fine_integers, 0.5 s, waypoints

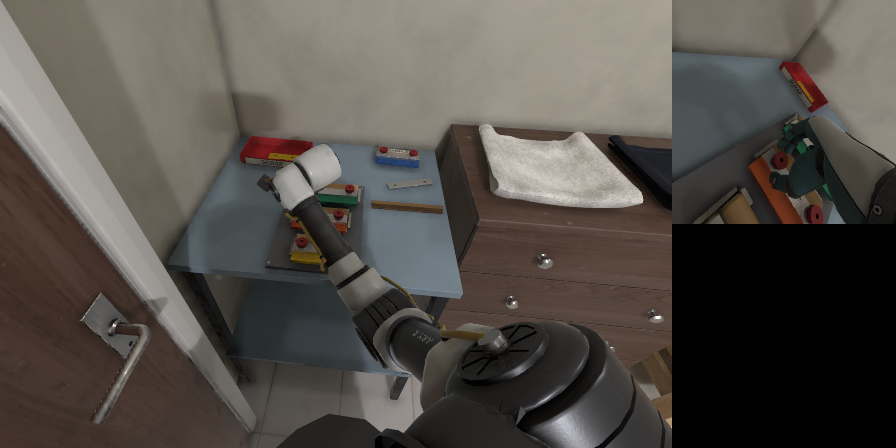R 576 -371 60, 1 0 -100, 95 -33 1, 35, tips 15 21 124, 24 72 125, 7 71 125, -10 39 65, -22 40 57. Base. Head -39 44. Camera 69 -56 611, 53 -45 -72, -63 -77 2
57589,-37094,5954,25562,18226,118,3528,1510,2129,12443,2368,7167,12529,661,7147,12517,-985,3927,6450,-2202,3955,5744,0,0,0,-6883,7714

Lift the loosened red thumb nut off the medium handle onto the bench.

57575,-37037,5827,31257,3249,18,3312,1509,2218,12443,2368,7067,12529,662,7047,12517,-985,4030,6603,-2102,3955,5944,-3,7,-2,-6862,7719
